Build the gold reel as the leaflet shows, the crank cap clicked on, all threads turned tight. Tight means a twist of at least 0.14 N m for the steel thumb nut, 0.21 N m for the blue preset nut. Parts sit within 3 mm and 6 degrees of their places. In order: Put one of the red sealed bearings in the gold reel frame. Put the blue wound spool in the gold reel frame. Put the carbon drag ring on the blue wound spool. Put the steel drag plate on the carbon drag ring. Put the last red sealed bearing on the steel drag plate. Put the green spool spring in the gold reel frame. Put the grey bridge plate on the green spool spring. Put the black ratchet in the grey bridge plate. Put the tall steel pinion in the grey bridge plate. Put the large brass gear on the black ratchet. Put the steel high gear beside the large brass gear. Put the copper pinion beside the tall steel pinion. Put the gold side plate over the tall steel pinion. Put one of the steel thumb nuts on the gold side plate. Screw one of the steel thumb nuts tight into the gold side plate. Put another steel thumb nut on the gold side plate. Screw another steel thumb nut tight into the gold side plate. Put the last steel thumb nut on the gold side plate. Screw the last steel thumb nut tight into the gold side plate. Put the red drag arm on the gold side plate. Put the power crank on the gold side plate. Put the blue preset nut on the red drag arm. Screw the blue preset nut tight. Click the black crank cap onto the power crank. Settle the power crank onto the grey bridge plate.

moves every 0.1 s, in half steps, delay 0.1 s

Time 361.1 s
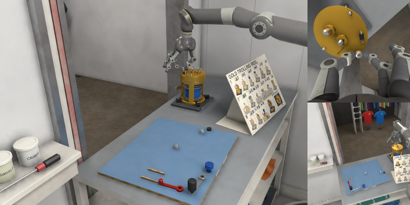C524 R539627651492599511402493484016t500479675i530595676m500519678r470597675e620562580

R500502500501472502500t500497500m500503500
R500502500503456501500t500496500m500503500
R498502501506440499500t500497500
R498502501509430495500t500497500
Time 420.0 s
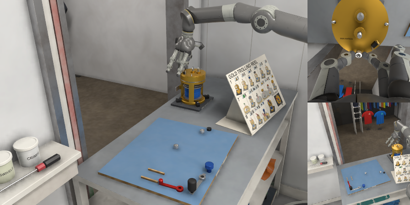C524 R539628651489599510438501422016t500479676i530606672m500519678r470612667e621556579

R497502499490600506500
R497502499493582504500t500507498r500496502
R497502499497540502500r500501499
hold
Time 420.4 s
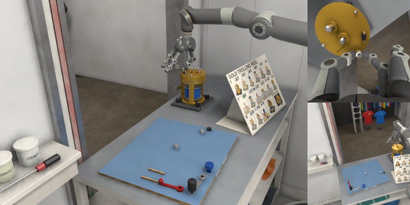C524 R539627651492599511402494480016t500480675i530603674m500519678r470605672e619562579

Rr500498501
hold
Rt500504499i500503498m500492497r500498501
R497502499498498501500t500501500i500501500m500499500r500502499
R497502499501488502500t500498500m500501500r500503498
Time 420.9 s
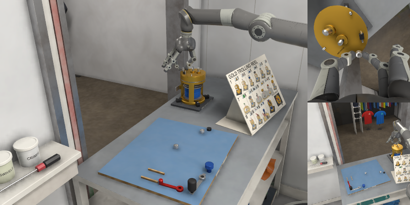C524 R539627651492599511402494484016t500480675i530602674m500519678r470603673e619564580

R497504499503472501500t500497500m500502500
R497504499503456501500t500495500i500501500m500503499
R499504503506440499500i500498501
R499504503507430496500t500496501i500503498m500503500r500504498
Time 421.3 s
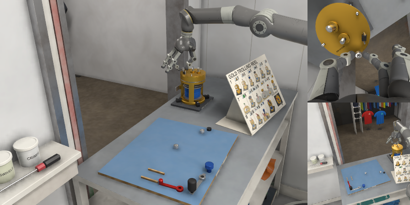C524 R539627650490599510407494465021t500477675i530603673m500522678r470605671e620559579

R498502501508426493500t500496501
R498502501508426493500
R499502503508426493500t500497501
R501502502508440493500t500500501
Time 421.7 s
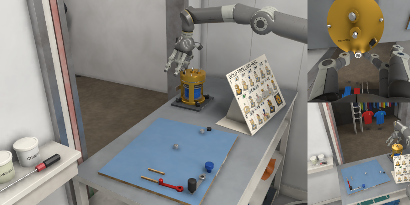C524 R538628651489599510438501421026t500474675i530602674m500524678r470610669e621556579

R501502502505470497500t500501500
Rm500502501
hold
hold
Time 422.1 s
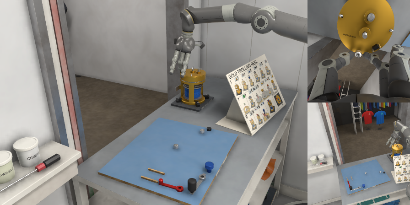C524 R538628651488599510462505408026t500474676i530603674m500524678r470610669e621556579

Rt500504500i500522483m500496500r500515488
Rm500495500
Rt500504500
Rt500499500m500495500
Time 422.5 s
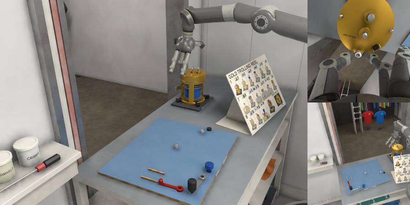C524 R538628651488599510462505408020t500476676i530617663m500520678r470622659e621556579

Rm500496500
Rt500503499i500505496m500497499
Rt500507498i500501499m500493497r500497502
Rt500510497i500496503m500490496r500492506
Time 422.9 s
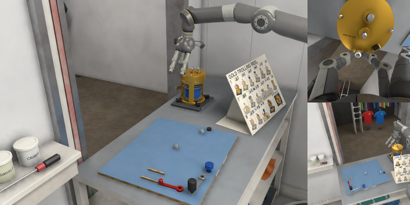C524 R538628650488599510462505408019t500476676i530622660m500518678r470624658e621556579

R501502502498510501500i500492506r500493506
R501500502497532502500i500492506m500489496r500492506
R501500502494558506500i500492506r500492506e491502493
R500500500491580508500i500492505r500492506
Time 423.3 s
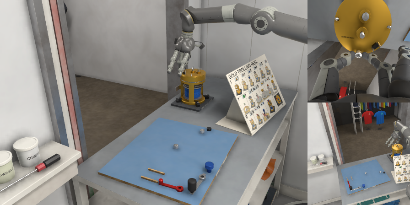C524 R538628651489599510447502415016t500478675i530614666m500518677r470615665e621557579

R500500500491592508500i500492505r500492505
R500502500491598508500i500492505r500492505
R499502498491590505500t500506498i500492505r500495503
R499502498495554503500i500493504r500495503
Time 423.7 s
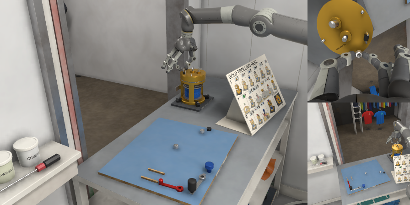C524 R539628651491599511405494469016t500479675i530604672m500519678r470605672e619558578

hold
R499502498498502501500
hold
hold
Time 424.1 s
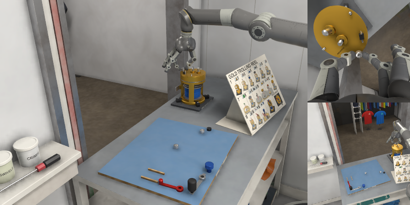C524 R539628651492599511401494484016t500480675i530599675m500519678r470601674e619563579

R497502499500498500500t500504499i500499500m500491497r500499500
R497502499501492502500t500501500m500497499r500499500
R499502498501478502500t500499500i500501500m500501500r500501500
R499502498503462501500t500498500m500502500
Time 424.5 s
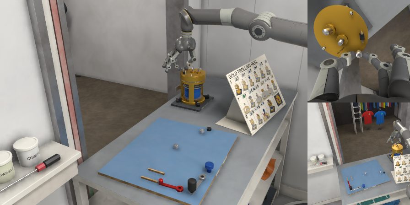C524 R539628651491599511402494480017t500479675i530598675m500520678r470600674e619563579

R498502501504446500500t500497500m500503500
R498502501507432496500
R499502503509426495500t500498500
R498502504508426493500t500498500
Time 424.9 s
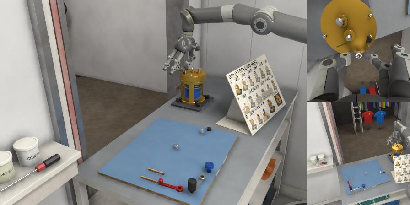C524 R539628650489599510420497440022t500477674i530599675m500523678r470602674e620556578

R498502501508428493500
R500502500508434493500t500501500
R502502499507458496500
R500502500
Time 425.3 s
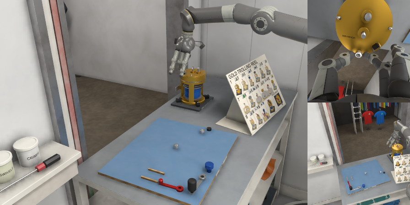C524 R538628651488599510460504409023t500476674i530599675m500522678r470602674e620556579

hold
hold
Rt500502501i500525482m500496500r500523483
hold
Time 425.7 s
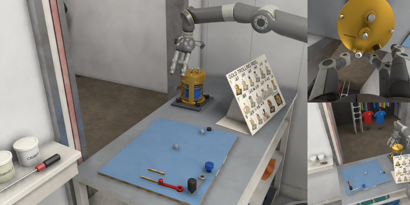C524 R538628651488599510462505408022t500477675i530600675m500522678r470603674e621555578

Rt500497501i500520485
Rt500499500m500500501
Rt500503499i500500499m500496499r500501499
Rt500507498i500495505m500491497r500496504
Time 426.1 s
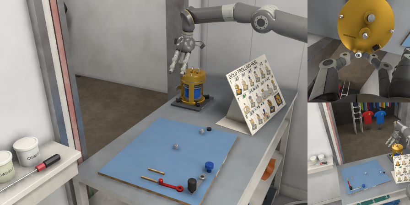C524 R538628651488599510462505408020t500476676i530625657m500520678r470624658e621555578

Rt500508498i500493506m500489496r500491507
Ri500492506r500491507
R500500500498512501500t500507498i500492506m500489496r500492506
R500500500495534503500i500492506r500496502
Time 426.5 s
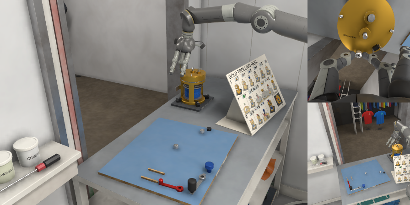C524 R538628651488599510461505408017t500478675i530616664m500518677r470611668e621555578

R500500500494560506500i500492505r500499501
R500500500491582508500i500492505
R500500500489592509500i500492505r500503498
R498502501490598506500i500492505
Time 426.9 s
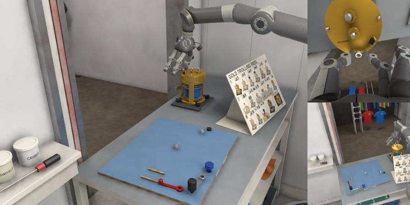C524 R538628651489599510421497438017t500479675i530606671m500519677r470607671e620556578

R500502500492588502500i500493504r500501499
R499502498497550502500
hold
hold
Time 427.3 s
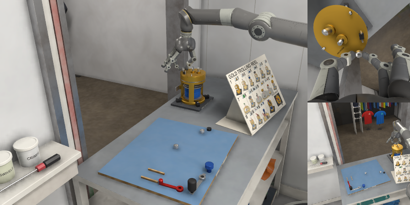C524 R539628651492599511401494484016t500479675i530599675m500519678r470604673e619563579

R498502501498500501500t500505499i500498501m500488496
hold
hold
hold
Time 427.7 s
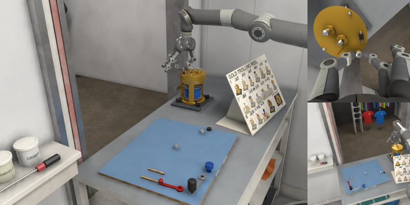C524 R539627651492599511401494485016t500479675i530597676m500519678r470603673e619565580

R498504501500496500500t500503499m500492497r500503498
R498504501501490502500t500501500m500498500r500501500
R500504500501478502500t500499500m500501500
R500502500503464501500t500497500m500502500
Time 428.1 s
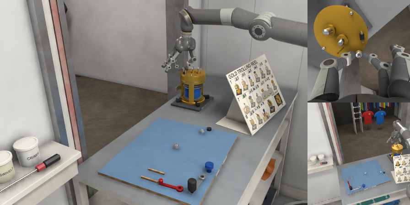C524 R539627651491599511402494480017t500479675i530597676m500520678r470603673e619563579

R498504501504446500500t500496500m500503499r500500501
R498504501507432496500r500501500
R499502503508426493500t500497501i500504498m500502500r500502499
R498502504508426493500
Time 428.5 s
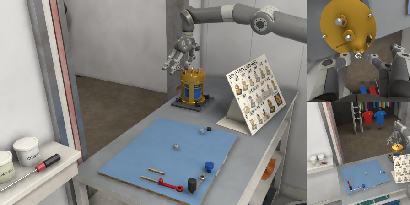C524 R539628650489599510420497441023t500476674i530597676m500523678r470604673e620556578

R499502503508426493500t500498501r500502499
R500502500508430493500
R500502500505458497500t500501500
R501502502502486499500t500501500m500502501
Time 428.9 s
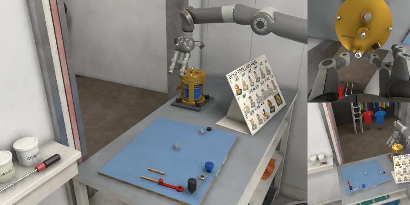C524 R538628651489599510460504409024t500475675i530601674m500522677r470605672e620557579

hold
hold
Rt500503501i500524483m500498501r500517487
Rm500497501r500519485
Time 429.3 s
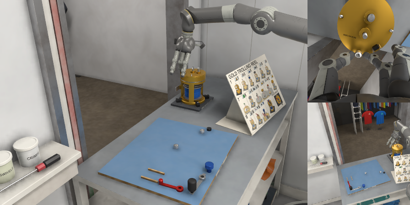C524 R538628651489599509462504408024t500476675i530602673m500523678r470606672e621557579

Rt500504500m500496500
Rt500499500m500495500
Rm500495500
Rt500503499m500498499
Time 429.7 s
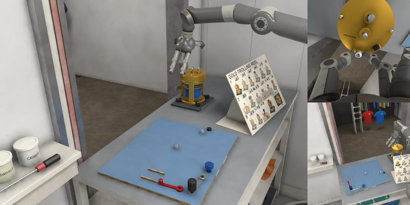C524 R538628651489599509462504408019t500476676i530624658m500519678r470620662e621557579

Rt500508498i500497502m500494498r500502498
Rt500511497i500493506m500490496r500498502
R501502502500504500500i500493506m500489496r500494504
R500502500498524501500i500492506r500493505
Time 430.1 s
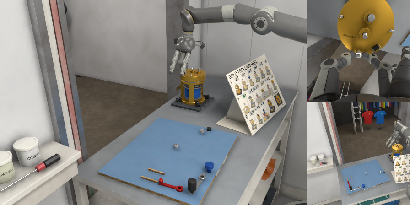C524 R539628651489599509462504408017t500478676i530620661m500519677r470618663e621557579

R500502500496546505500i500492506r500493505
R500502500492570507500i500492506r500492505
R500502500491590508500i500492505r500492505
R498502501491598508500i500492505m500488496r500493504
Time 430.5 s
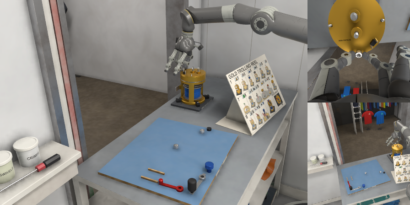C524 R539628651489599510428499431016t500479676i530611668m500519678r470608670e620557579

R497502499490600506500i500494504r500493504
R499504498493570504500i500493504m500487495
R499504498497530502500i500496502r500496502
hold
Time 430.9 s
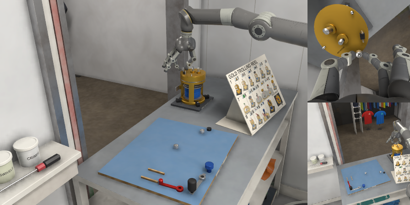C524 R539627651492599511402494483016t500480675i530602674m500520678r470600674e619563579

R497504499t500506498i500498501r500497501
hold
Ri500497501r500497501
Rm500488495
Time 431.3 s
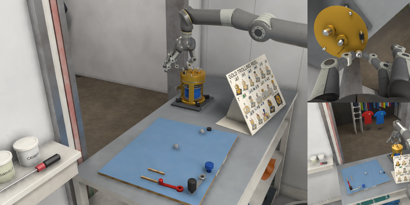C524 R539627651492599511401494484016t500480675i530599675m500520678r470597675e619564580

R497504499498498501500t500503499i500501500m500494498r500499500
R497504499501494502500t500499500m500501500r500502499
R497504499501484502500t500498500m500502500
R497504499501468502500t500496501m500503500
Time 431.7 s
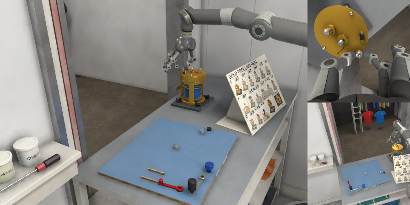C524 R539627651492599511402494481018t500479675i530600675m500521678r470596675e619562579

R498504501504452500500t500496500m500503500
R499504503507436496500
R498504501507428496500
R498504504509426495500t500497501
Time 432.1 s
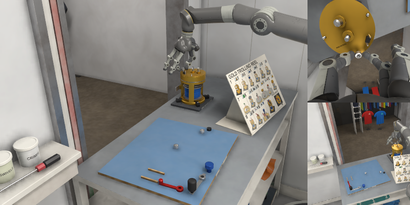C524 R539628650489599510417497444024t500477675i530600675m500524678r470597675e620557578

R499502503509426492500
R500502500508426493500
R501502502506448494500t500501500m500501500
R501502502502478496500t500501500
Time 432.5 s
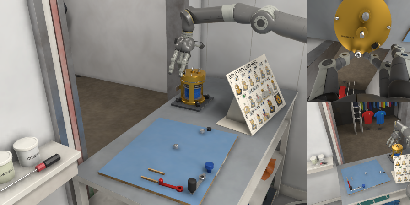C524 R538628651488599510458504409025t500474676i530600675m500523678r470597675e621556579

Rm500502501
hold
Ri500512492m500501501r500514492
Rt500504501i500525482m500496501r500527482
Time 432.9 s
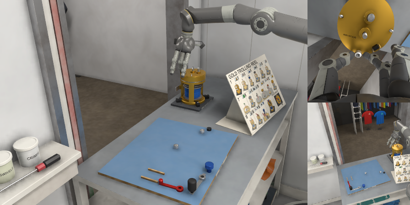C524 R538628651489599510462505407024t500475675i530600675m500523678r470598675e621557579

Rt500504500
Rt500499500m500496500
R501504502m500495500r500505496
R501504502t500499500m500495500
